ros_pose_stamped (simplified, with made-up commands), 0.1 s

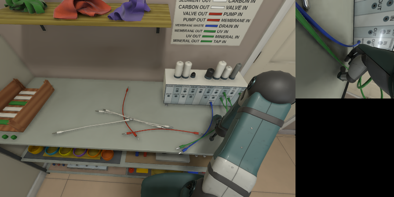R 483 -288 807, 10 -66 -74, 98 18 -3, 11, tips 17 29 106, 18 65 107, 6 43 73. Base. Head 2 48. Camera 19 175 1559, 67 2 -74, 4 -100 0
pose: {position: {x: 0.4827, y: -0.2881, z: 0.8070}, orientation: {x: 0.591, y: 0.722, z: -0.241, w: 0.266}}
gripper: {position: 0.0106}
thumb: {thumb_x: 0.0174, thumb_y: 0.0285, thumb_z: 0.1061}
index: {index_x: 0.0175, index_y: 0.0651, index_z: 0.1074}
middle: {middle_x: 0.0063, middle_y: 0.0432, middle_z: 0.0735}
base: {forward: 0.0000, left: 0.0000, turn_left: 0.000}
head: {pan: 0.035, tilt: 0.839}

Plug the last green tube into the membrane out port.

pose: {position: {x: 0.4830, y: -0.2897, z: 0.8004}, orientation: {x: 0.591, y: 0.722, z: -0.241, w: 0.266}}
gripper: {position: 0.0112}
thumb: {thumb_x: 0.0174, thumb_y: 0.0289, thumb_z: 0.1060}
index: {index_x: 0.0173, index_y: 0.0659, index_z: 0.1076}
middle: {middle_x: 0.0062, middle_y: 0.0439, middle_z: 0.0739}
base: {forward: 0.0001, left: 0.0000, turn_left: 0.000}
